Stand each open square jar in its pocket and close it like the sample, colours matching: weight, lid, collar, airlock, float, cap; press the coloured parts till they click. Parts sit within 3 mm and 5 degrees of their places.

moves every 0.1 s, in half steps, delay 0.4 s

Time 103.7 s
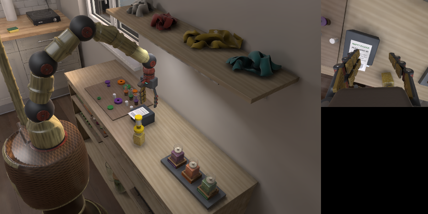C537 R488738579501600499585499447076e417606530

R449496603501484503500
R449498603504484501500
R447502603504486501500
R449504603502486501500
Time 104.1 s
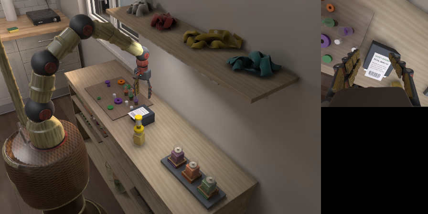C537 R478738601501600499590499457076e414609541

R449508603502486501500
R449512603502486501500
R450516601502486501500
R452518602503488499500
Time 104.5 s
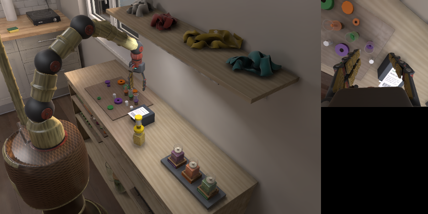C537 R467739622500600499594500467076e411614552

R451526598503488499500
R454532594502490501500
R458538583502492501500
R466542571502494501500
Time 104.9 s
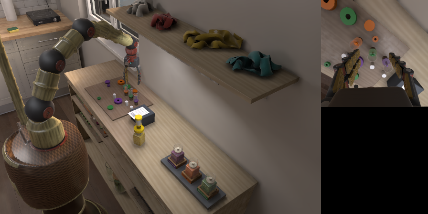C537 R457741644500600499597500477076e408622565

R472544552504494501500
R479546537504494501500
R488542523
R494536513
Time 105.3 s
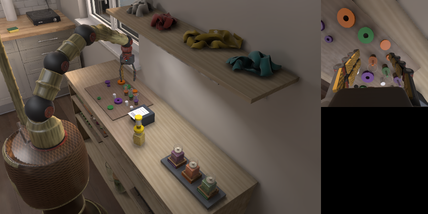C537 R448748664500600499599500484076e406635578

R497526503
R499516497
hold
hold
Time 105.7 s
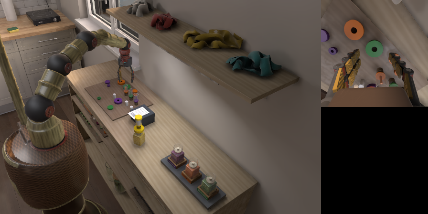C537 R443758674500600499599500487076e405645585

R499496497
hold
hold
hold
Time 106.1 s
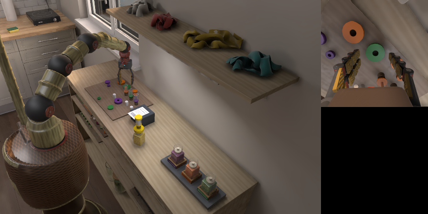C537 R443763674500600500599500487076e405648586

hold
R500496494
R501496492
hold
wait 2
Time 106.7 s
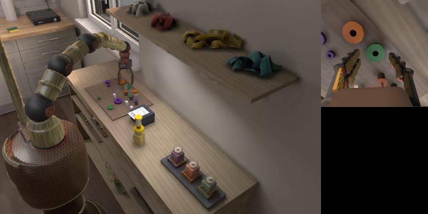C537 R443763675500600500599500487076e405648586

R500508500
R504522501
R503532499
R503530499501500498464
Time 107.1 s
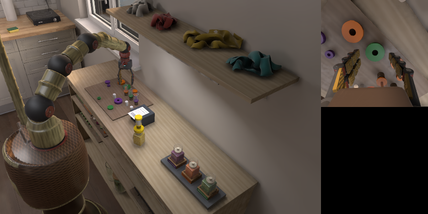C537 R443763674500600500599500487076e405648586

R501520498
R499514496
hold
hold
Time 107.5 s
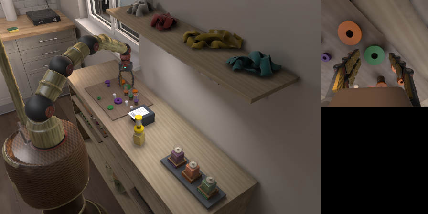C537 R444768675500600500599500487076e406651587

hold
hold
R499496497
hold
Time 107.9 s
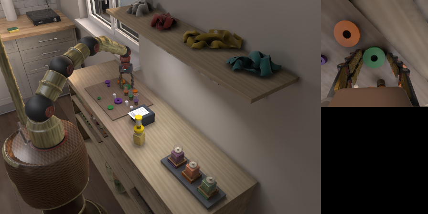C537 R444771674500600500599500487063e406653587

hold
R499480497
R499462496
R499438496500502500500
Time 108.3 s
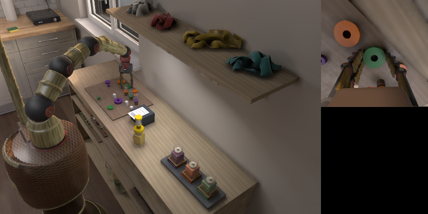C537 R444771675500600500599500487056e406653587

R500426494
R504418489500504500500
R509422480
R514434469499504502500
